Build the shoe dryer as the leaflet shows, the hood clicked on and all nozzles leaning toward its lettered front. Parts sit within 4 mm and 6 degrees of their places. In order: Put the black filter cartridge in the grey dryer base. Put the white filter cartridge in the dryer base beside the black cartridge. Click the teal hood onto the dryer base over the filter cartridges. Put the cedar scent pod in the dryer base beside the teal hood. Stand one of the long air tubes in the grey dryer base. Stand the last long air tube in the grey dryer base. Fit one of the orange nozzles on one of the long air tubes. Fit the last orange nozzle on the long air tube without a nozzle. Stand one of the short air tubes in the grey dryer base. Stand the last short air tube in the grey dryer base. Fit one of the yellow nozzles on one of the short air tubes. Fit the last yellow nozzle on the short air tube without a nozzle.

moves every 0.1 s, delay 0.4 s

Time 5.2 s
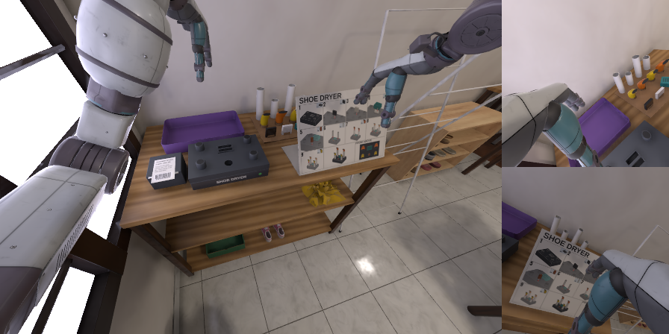C546 R596557371500600500495500600119t521486652i530630654m506630655e659478250 L467535397500600500505500400119t521514652i530370654m506370654e412565319

hold
L504498507498500502500
L511495519495500504500e511473511
L520492530491500507500e521456517
L526490538489500509500e528441519
L528490541489500509500e530433516
L524490539490499509500e535432512
L518491531492499507500e535443507
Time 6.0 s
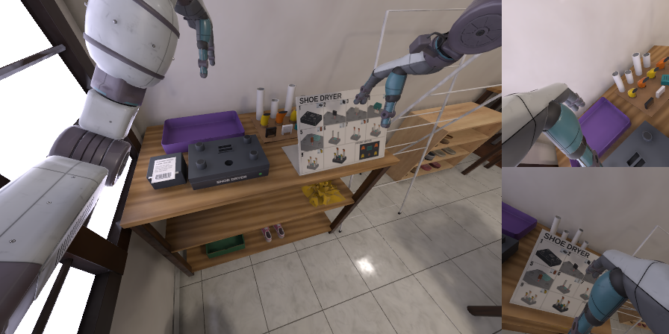C545 R596557371500600500495500600119t521486652i530630654m506630655e659478250 L470534403496600494505494400119t521514652i530370654m506370654e415560322

L513493522495500505500e528456503
L507496513498500503500e516474500
L503498506
hold
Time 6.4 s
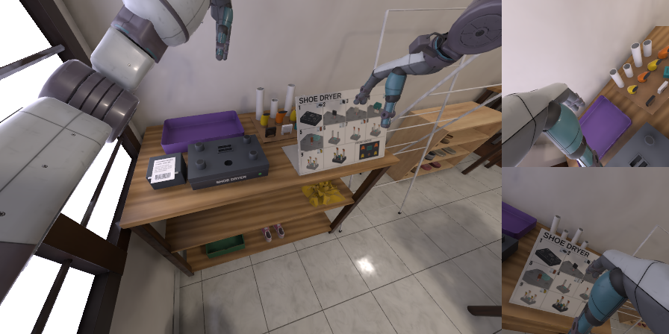C546 R596557371500600500495500600119t521486652i530630654m506630655e658477250 L480530419482595476508477403119t521514652i530370654m506370654e429532328

hold
hold
R500498500 L500497499
R500492500e501495499 L500491499e505499500
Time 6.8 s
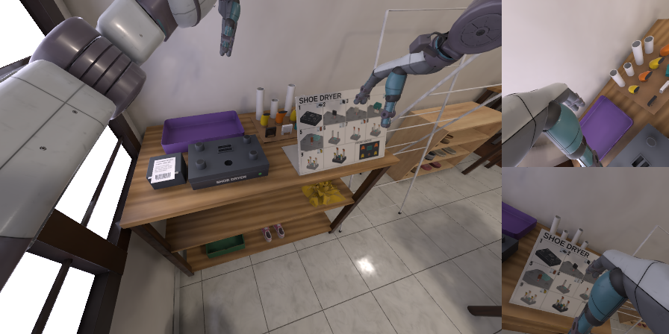C545 R596557371500600500495500600119t521486652i530630654m506630655e658478250 L483528423478594472509473404119t521514652i530370654m506370654e438519329

R500485499e500488498 L500484499e509495500
R500479499501500500500e500482497 L501478499e510489499
R500475499e499479497 L500474499e510483498
R500473500e499478498 L500474499501500500500e509481497
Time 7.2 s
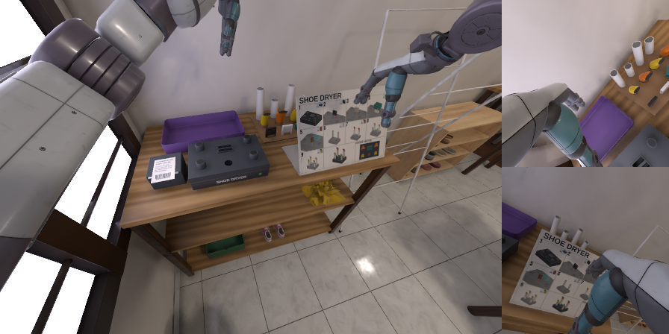C546 R596557371500600500495500600119t521486652i530630654m506630655e658478250 L483527423479594473509474404119t521514652i530370654m506370654e437519329

R500476500e499477499 L500476499e508481497
R500478501e498475498 L500477500e507478496
R500478500501500500500e497476498 L500478500e507478496
R500480499e498478498 L500480500e507480495
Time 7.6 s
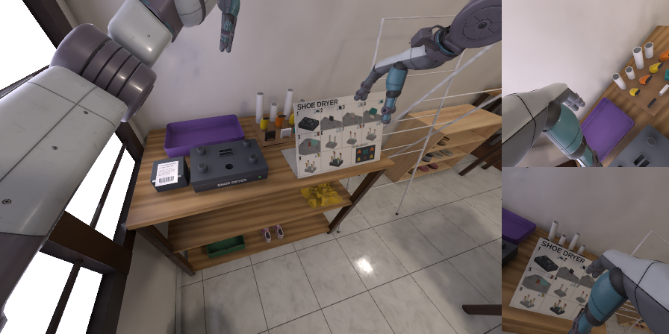C546 R596554373500600501495499600119t521486652i530630654m506630655e658479251 L483525425479594473509474404119t521514652i530370654m506370654e442522331

R500478499e498477498 L500478499e507479495
R500479500e497476499 L500478499501500501500e506478494
R500479500e497476499 L500480499e507478493
R500479500e497474498 L500479500e508476492
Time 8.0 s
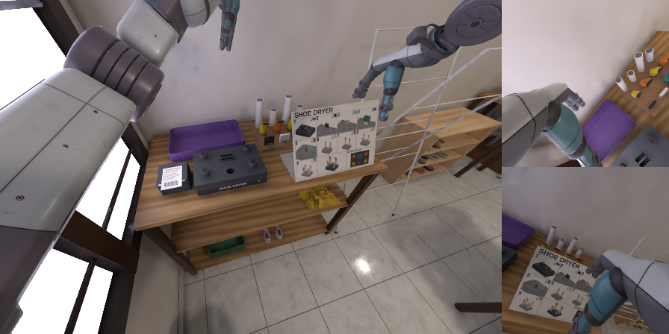C546 R595554377500600501495499600119t521486652i530630654m506630655e657478253 L483525428479594474509475404119t521514652i530370654m506370654e445523332

R500480500e496474498 L500480500e509474491
R500482499e496474498 L500481500e510474490
R501482500e495474498 L500482500e511474489
R501483500e494475499 L501483500e514473488
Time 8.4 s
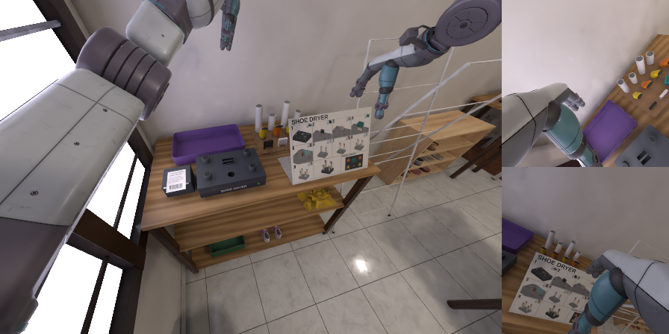C546 R595555381500600501495499600119t521486652i530630654m506630655e656479258 L482525432478594474509476403119t521514652i530370654m506370654e448524334

R500486500e494476500 L500488501500500500500e516472486
R500491501500500500500e492476502 L500494502e519470483
R500500502499500500500e493485504 L500503503499500500500e517480487
R500506502 L500509503e510496496
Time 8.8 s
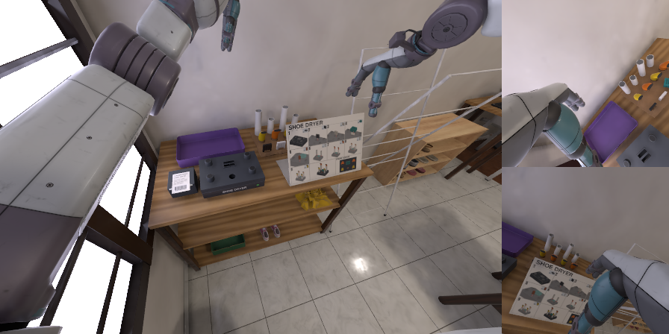C546 R595558388500600501495499600119t521486652i530630654m506630655e653478264 L482528439478594474509475403119t521514652i530370654m506370654e452522337

R500509501499500500500 L500513504499500500500
hold
hold
hold
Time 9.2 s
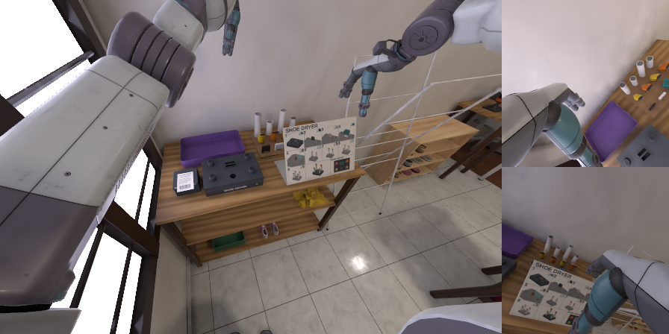C545 R594564397500600500494500600119t521486652i530630654m506630655e650477274 L482535448479594473509474404119t521514652i530370654m506370654e460518339

R500497496 L500497496 B500499501
B501497504
B503493509
B506489515
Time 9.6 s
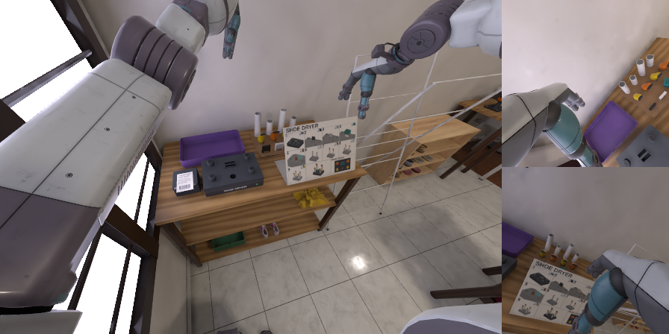C546 R594565396500600500494500600119t521486652i530630654m506630655e649477273 L482536448479594472509474404119t521514652i530370654m506370654e461519338

B508484521
B510480527
B511477531
B513474535
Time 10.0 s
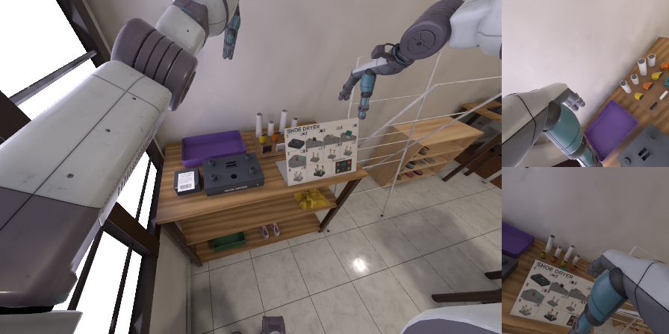C545 R595565396500600500494500600119t521486652i530630654m506630655e650478273 L482536448479594473509474404119t521514652i530370654m506370654e461520339

B514471539
B516469543
B517467546
B518465548
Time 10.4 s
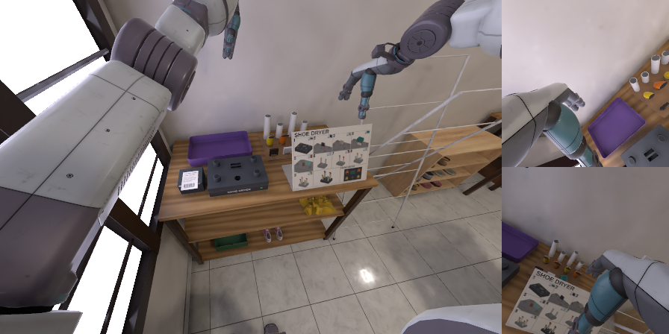C545 R594565396500600500494500600119t521486652i530630654m506630655e649477271 L482536448479594473509474404119t521514652i530370654m506370654e461520338

R500500501 B518464549
B519463550
B519463550
B519463550
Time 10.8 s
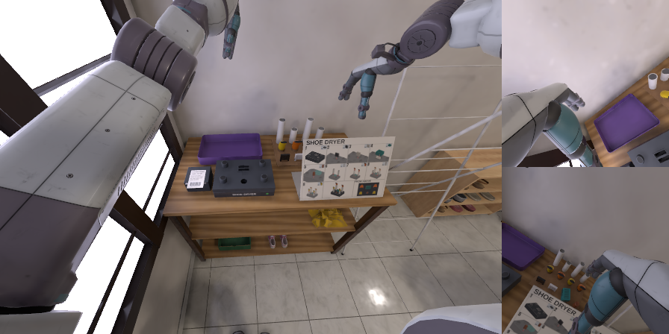C545 R594565396500600500494500600119t521486652i530630654m506630655e649477270 L482536448479594473509474404119t521514652i530370654m506370654e461520338

B518464549
B518466547
B517468544
B515470541
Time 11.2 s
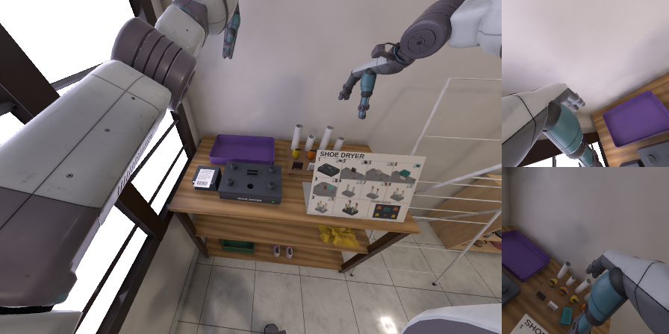C545 R594565396500600500494500600119t521486652i530630654m506630655e648477270 L482536448479594473509474404119t521514652i530370654m506370654e460520338

B514472538
B512475534
B511478530
B509482525
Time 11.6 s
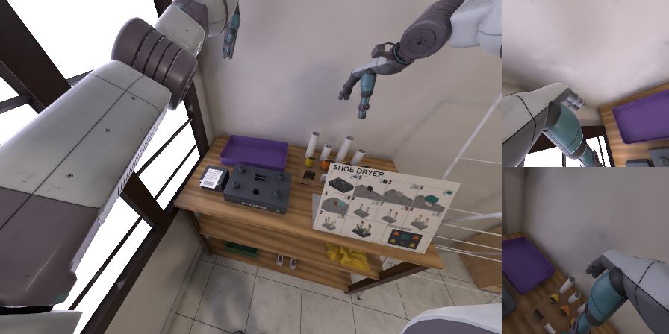C546 R594565396500600500494500600119t521486652i530630654m506630655e648477270 L482536448479594473509474404119t521514652i530370654m506370654e460520338

B507486519
B505490513
B503494508
hold
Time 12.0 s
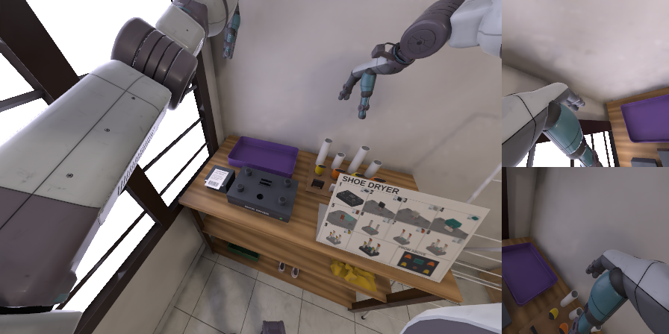C546 R594565396500600500494500600119t521486652i530630654m506630655e649477271 L482536448479594473509474404119t521514652i530370654m506370654e460520338

hold
hold
hold
hold
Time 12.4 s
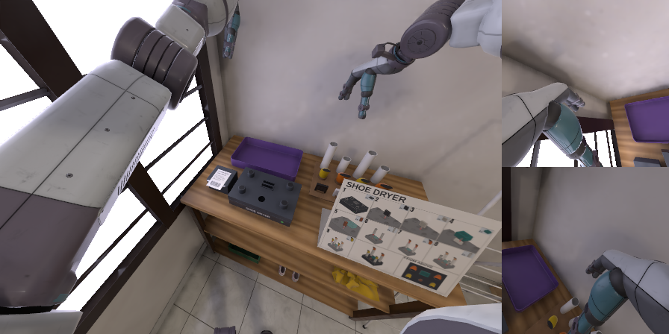C546 R594565396500600500494500600119t521486652i530630654m506630655e649477272 L482536448479594473509474404119t521514652i530370654m506370654e460520338

hold
hold
hold
hold
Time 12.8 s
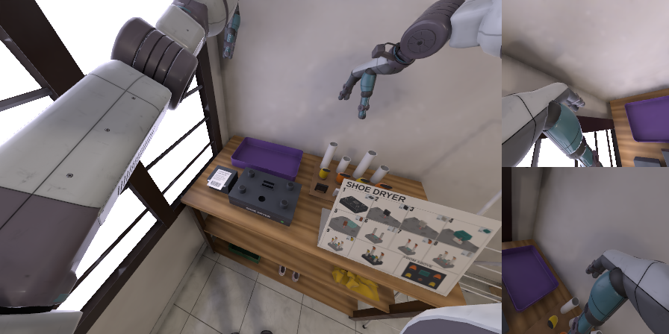C545 R594565396500600500494500600119t521486652i530630654m506630655e650477273 L482536448479594473509474404119t521514652i530370654m506370654e461520339

hold
hold
Ri498500500m500488500
Ri495500500m500458491
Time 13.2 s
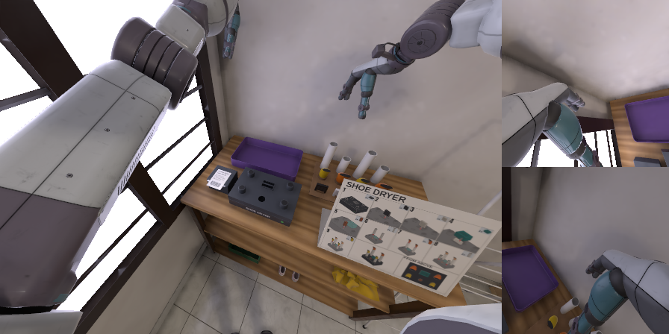C546 R594565396500600500494500600119t521486652i530630654m506630655e650477273 L482536448479594473509474404119t521514652i530370654m506370654e460520338

Ri493500499m501433464
Ri494500499m503441446
Rm501469455
Rm501491478
Rm501497491
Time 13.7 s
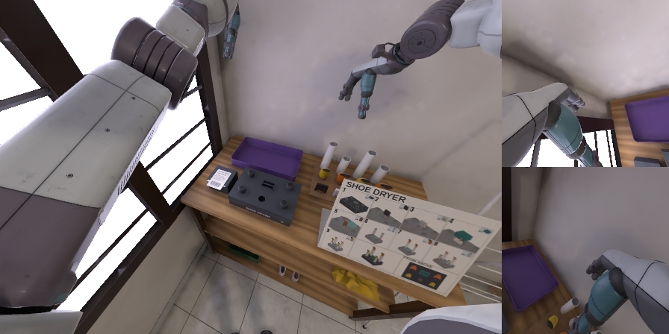C546 R594565396500600500494500600114t521486652i528629654m506613653e650477273 L482536448479594473509474404119t521514652i530370654m506370654e460520338

Rm500499493
hold
hold
B501501499
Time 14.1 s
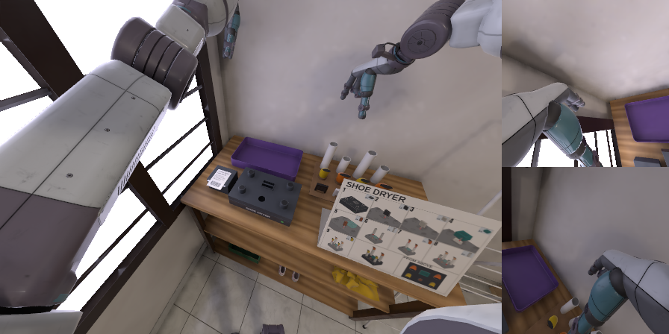C545 R594565396500600500494500600086t521486652i522629653m508555600e650477273 L482536448479594473509474404119t521514652i530370654m506370654e460520339

B504506497
B509514493
B515522489
B518527486
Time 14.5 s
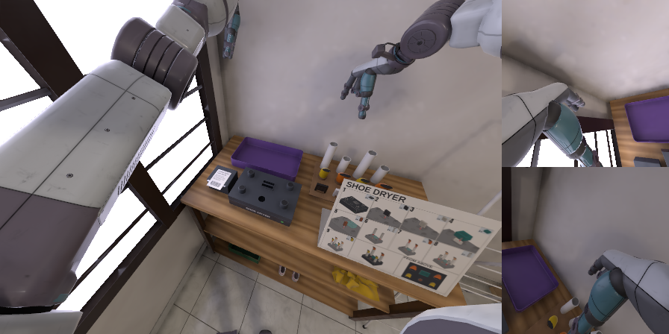C546 R594565396500600500494500600085t521486652i522629653m508554593e650477273 L482536448479594473509474404119t521514652i530370654m506370654e460520338

B518528486
B516525487
B512518490
B506509495
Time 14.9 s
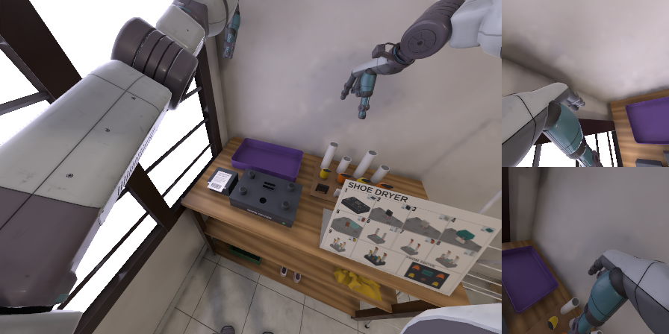C545 R594565396499600500494500600085t521486652i522629653m508554593e648478274 L482535448478594473509474404119t521514652i530370654m506370654e459520339

hold
hold
hold
hold
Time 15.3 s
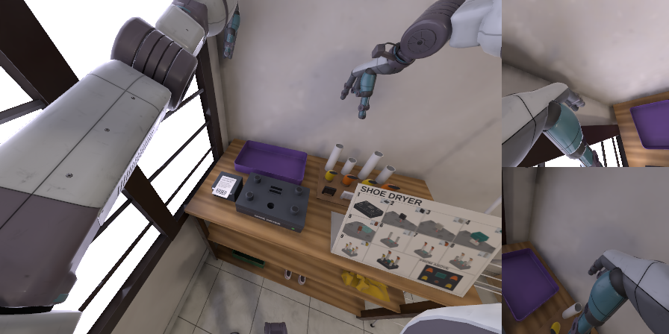C546 R595564396500600500494500600085t521486652i522629653m508554593e651477272 L482536448479594472509474404119t521514652i530370654m506370654e462519338

hold
hold
hold
hold
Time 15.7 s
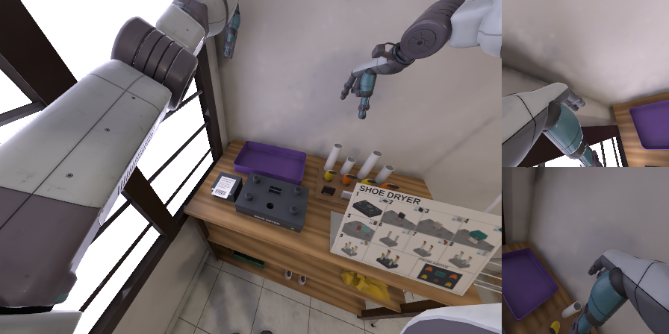C545 R594565396500600500495500600085t521486652i522629653m508554593e649477273 L482535448479594473509474404119t521514652i530370654m506370654e460520339

hold
hold
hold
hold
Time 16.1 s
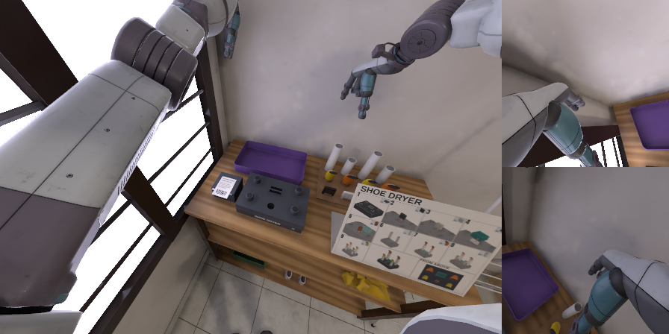C546 R595565396500600500494500600085t521486652i522629653m508554593e650477273 L482536448479594473509474404119t521514652i530370654m506370654e461520338

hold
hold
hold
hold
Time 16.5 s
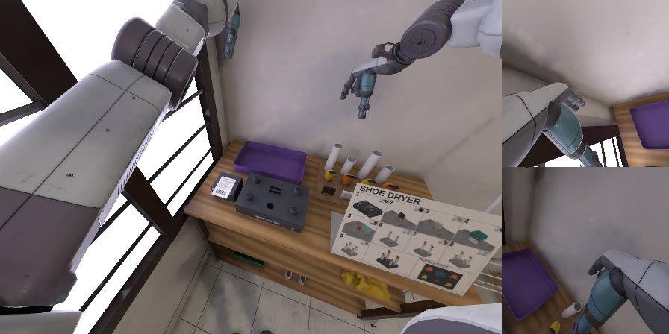C545 R594565396500600500494500600085t521486652i522629653m508554593e649477273 L482536448479594473509474404119t521514652i530370654m506370654e460520339

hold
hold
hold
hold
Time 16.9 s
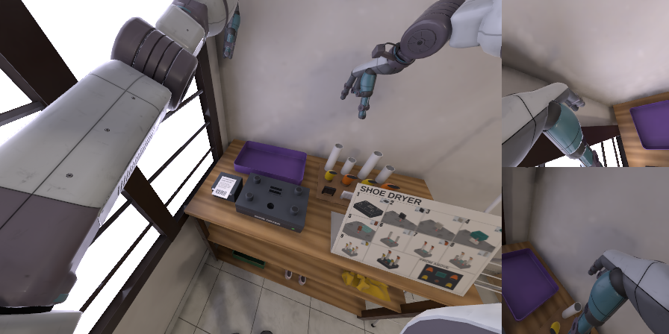C546 R594565396500600500494500600085t521486652i522629653m508554593e650477273 L482536448479594473509474404119t521514652i530370654m506370654e460520338

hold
R501499499
R502499498
R504498496e502499495
R507497495500499500500e502498493
R509496493e504497488
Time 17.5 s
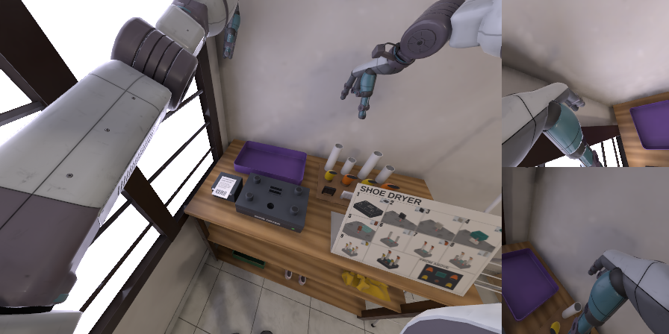C546 R594565396500600500494500600085t521486652i522629653m508554593e650477273 L482536448479594473509474404119t521514652i530370654m506370654e460520338

R510497491500499500500e505499488
R511495490501499501500e505498485
R513495489501498501500e506498483
R514496487500498501500e507500483
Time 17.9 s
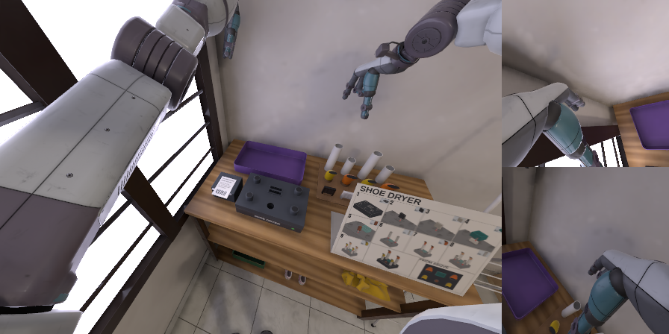C546 R596564395500600500494500600085t521486652i522629653m508554593e651477271 L482536448479594473509474404119t521514652i530370654m506370654e461520338

R514494486500498501500e507499480
R514496485501498502500e507500479
R514498484501498502500e508502478
R513496484501498502500e509503476
